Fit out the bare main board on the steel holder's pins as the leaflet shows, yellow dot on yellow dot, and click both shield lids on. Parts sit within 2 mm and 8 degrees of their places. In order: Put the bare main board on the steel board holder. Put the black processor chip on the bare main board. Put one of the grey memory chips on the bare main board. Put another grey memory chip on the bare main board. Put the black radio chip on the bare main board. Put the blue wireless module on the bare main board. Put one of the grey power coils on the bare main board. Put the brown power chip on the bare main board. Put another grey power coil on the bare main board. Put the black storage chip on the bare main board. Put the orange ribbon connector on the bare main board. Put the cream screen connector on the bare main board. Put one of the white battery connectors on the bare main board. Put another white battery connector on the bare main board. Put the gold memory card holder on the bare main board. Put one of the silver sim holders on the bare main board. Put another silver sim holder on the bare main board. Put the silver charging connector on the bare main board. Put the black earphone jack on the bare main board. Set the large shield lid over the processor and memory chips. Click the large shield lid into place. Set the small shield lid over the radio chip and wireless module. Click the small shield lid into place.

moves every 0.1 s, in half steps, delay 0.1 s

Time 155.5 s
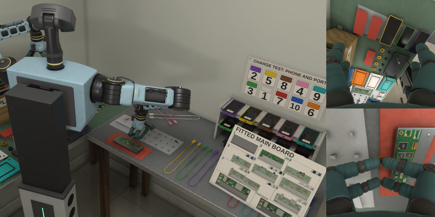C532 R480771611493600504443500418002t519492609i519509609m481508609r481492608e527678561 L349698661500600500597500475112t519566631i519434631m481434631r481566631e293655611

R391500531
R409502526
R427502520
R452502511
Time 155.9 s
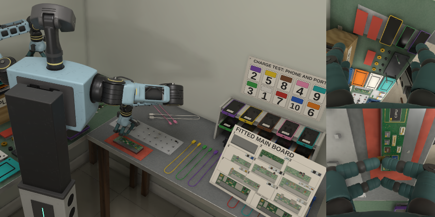C532 R463771617493600504443500418002t519492609i519509609m481508609r481492608e521682574 L349698661500600500597500475112t519566631i519434631m481434631r481566631e293655611

R470502505
R486500502
hold
hold
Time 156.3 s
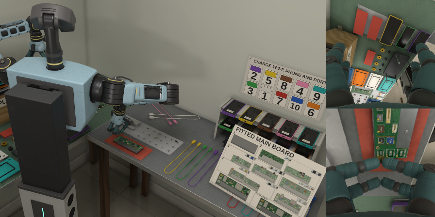C532 R457771618493600504443500418002t519492609i519509609m481508609r481492608e519684577 L349698661500600500597500475112t519566631i519434631m481434631r481566631e293655611

hold
R500510500502502500500
R500522500
R500528498
R500524498
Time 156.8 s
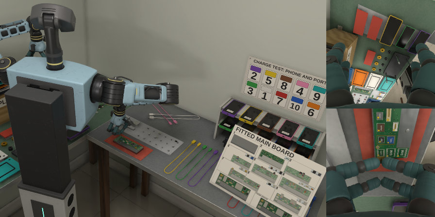C532 R457774618493600505443500418002t519492609i519509609m481508609r481492608e518685577 L349698661500600500597500475112t519566631i519434631m481434631r481566631e293655611

R502518498
Rt500500501
R500506498t500500501i500499500
R500502498t500499500i500501500m500501500r500499500
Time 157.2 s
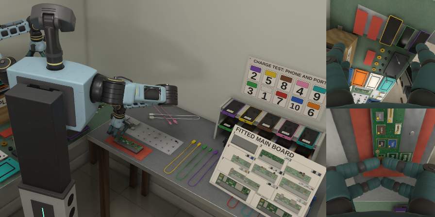C532 R457776618493600505443500418002t519492609i519509609m481508609r481492608e517686578 L349698661500600500597500475112t519566631i519434631m481434631r481566631e293655611

Rt500498499i500502500m500502500r500498500
hold
Ri500501500m500502500
hold
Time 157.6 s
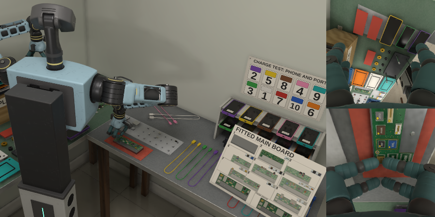C532 R457777618493600505443500418005t519489609i519511609m481510609r481490608e517686578 L349698661500600500597500475112t519566631i519434631m481434631r481566631e293655611

Rr500499500
hold
R500496498
R500492498
R502486498t500497500i500503500m500503500r500497500
R506484498500496502500
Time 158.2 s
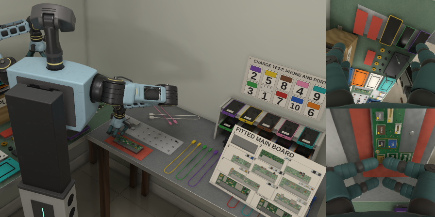C532 R457776618493600505443500418006t519489609i519511609m481511609r481489608e518686577 L349698661500600500597500475112t519566631i519434631m481434631r481566631e293655611

R512486498500488502500
R516488496500478500500
R522490497500468500500
R530490497500462500500e512476492
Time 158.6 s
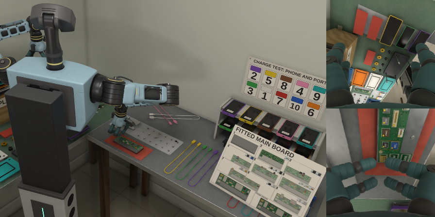C532 R460774618492600505452500413011t519487609i519514609m481513609r481487609e519684576 L349698661500600500597500475112t519566631i519434631m481434631r481566631e293655611

R538492497500458500500
R546494499500456500500
R552496499500454500500
R558496500500454500500
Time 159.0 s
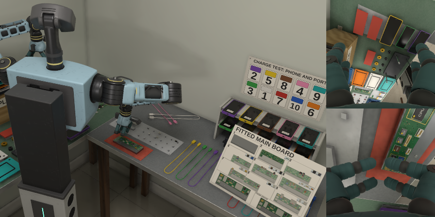C532 R467773618491600502475500403011t519487609i519514609m481513609r481487609e522680573 L349698661500600500597500475112t519566631i519434631m481434631r481566631e293655611

R562496500500454500500
R566498502500456498500
R568500502500456498500
R570502502500456500500
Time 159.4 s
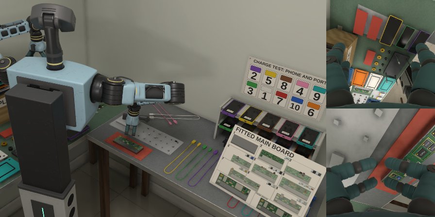C532 R477772618491600500501500400011t519487609i519514609m481513609r481487609e525678569 L349698661500600500597500475112t519566631i519434631m481434631r481566631e293655611

R572502502500454500500
R572502502500454500500
R570504500500454500500
R570504500500456500500
